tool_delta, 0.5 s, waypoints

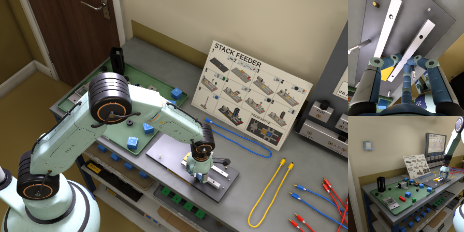R 88 1165 607, 2 100 3, -61 3 -79, 8, tips 0 -18 147, 7 7 143, -6 7 144. Base. Camera 2104, 0 80 60, 100 1 0

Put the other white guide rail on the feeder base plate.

R501502501500500499492t500514493i493492495m509491494
